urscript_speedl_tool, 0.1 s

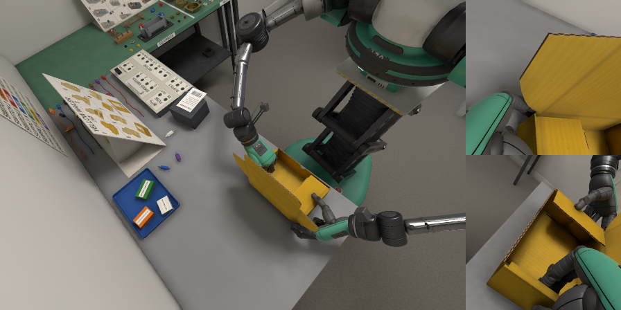R 31 722 354, -1 100 1, 69 1 -72, 3, tips 14 35 123, 22 53 125, 5 53 125, -10 42 57, -21 39 54. L 135 699 183, -49 45 75, 66 -36 65, 93, tips 15 6 124, 24 -102 125, 6 -103 125, -10 -40 66, -21 -39 59. Base. Camera 1559, -10 87 48, 99 12 0

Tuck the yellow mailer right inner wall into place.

speedl(in_tool([0.001, -0.001, -0.006, -0.17, 0.01, 0.04]), a=5) # right
rq_move(255) # right
set_thumb([0.000, 0.000, 0.000]) # right
set_index([0.000, 0.000, 0.000]) # right
set_middle([0.000, 0.000, 0.000]) # right
set_ring([0.000, 0.000, 0.000]) # right
set_little([0.000, 0.000, 0.000]) # right
speedl(in_tool([0.000, 0.000, 0.000, 0.00, 0.00, 0.00]), a=5) # left
rq_move(14) # left
set_thumb([0.000, 0.000, 0.000]) # left
set_index([0.000, 0.000, 0.000]) # left
set_middle([0.000, 0.000, 0.000]) # left
set_ring([0.000, 0.000, 0.000]) # left
set_little([0.000, 0.000, 0.000]) # left
set_base([0.000, 0.000, 0.00])
